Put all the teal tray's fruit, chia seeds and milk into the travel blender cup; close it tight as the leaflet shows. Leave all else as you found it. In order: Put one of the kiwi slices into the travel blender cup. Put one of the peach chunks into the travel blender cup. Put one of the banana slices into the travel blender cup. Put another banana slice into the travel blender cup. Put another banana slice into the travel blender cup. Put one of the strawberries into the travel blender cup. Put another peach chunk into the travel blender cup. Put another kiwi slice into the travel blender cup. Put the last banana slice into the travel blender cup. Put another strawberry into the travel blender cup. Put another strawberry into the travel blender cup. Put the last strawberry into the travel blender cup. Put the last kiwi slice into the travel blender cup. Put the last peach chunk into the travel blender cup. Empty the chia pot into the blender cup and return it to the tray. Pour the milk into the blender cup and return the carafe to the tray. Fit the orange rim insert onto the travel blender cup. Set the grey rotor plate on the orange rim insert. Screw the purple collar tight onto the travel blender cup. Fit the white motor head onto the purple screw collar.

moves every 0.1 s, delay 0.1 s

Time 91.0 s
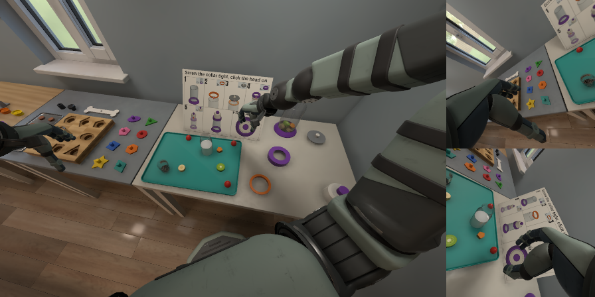C554 R520601347500600500446500584043t513512605i520567605m505567605r492534555e564507280 L399579302500600500535500406081t513510603i518411604m503411605r489410602e389530215 E480554

R446518480500498501500
R446521482500498500500
R446523484500498500500
R447524487500498501500
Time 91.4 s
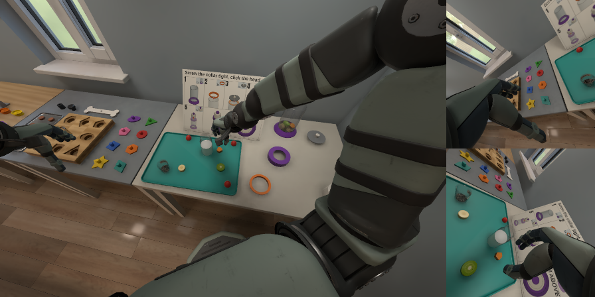C554 R496610339501600500443500582043t513512605i520567605m505567605r492534555e544507284 L399579302500600500535500406081t513510603i518411604m503411605r489410602e390530215 E480554

R448525488
R448526489500499500500
R449527489500498500500e463527516
R452529489e475532526
